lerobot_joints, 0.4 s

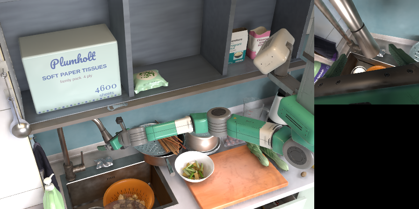R joints -21 78 -90 60 -151 56 70, 557 581 275, 70 41 -58, 50 -87 0, 110. Torso joints 247. Camera -636 808 1387, 74 -29 -60, -37 -93 -1
{"j1.pos": -20.6, "j2.pos": 78.1, "j3.pos": -89.8, "j4.pos": 60.3, "j5.pos": -150.6, "j6.pos": 55.8, "j7.pos": 70.3, "grip.pos": 100, "t1.pos": 246.8}

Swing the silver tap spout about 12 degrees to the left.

{"j1.pos": -29.0, "j2.pos": 78.7, "j3.pos": -88.3, "j4.pos": 45.9, "j5.pos": -147.5, "j6.pos": 50.4, "j7.pos": 65.8, "grip.pos": 100, "t1.pos": 246.8}
